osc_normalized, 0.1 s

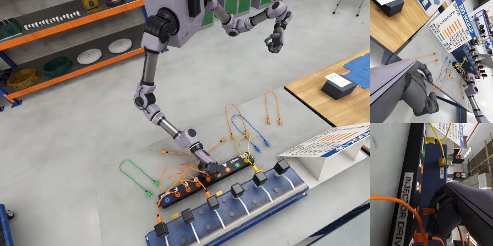R 469 -588 67, 33 -79 -52, 94 24 24, 3, tips 13 33 108, 22 56 110, 5 45 62, -12 43 55, -28 40 51. L 454 201 273, -48 -86 -19, -68 23 70, 12, tips 15 -27 108, 23 -66 109, 5 -43 74, -11 -40 66, -27 -37 59. Base. Camera 622 -837 893, -41 46 -79, 84 52 -13

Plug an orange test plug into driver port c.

[-0.004, 0.001, -0.015, 0.015, -0.045, -0.001, 1.00, 0.005, 0.015, -0.007, -0.006, -0.006, -0.012, 0.000, 0.000, 0.000, 0.000, 0.000, 0.000, 0.000, 0.000, 0.000, 0.000, 0.000, 0.000, 0.000, 0.000, 0.000, 0.75, 0.000, 0.000, 0.000, 0.000, 0.000, 0.000, 0.000, 0.000, 0.000, 0.000, 0.000, 0.000, 0.000, 0.000, 0.000, 0.000, 0.000, 0.000]
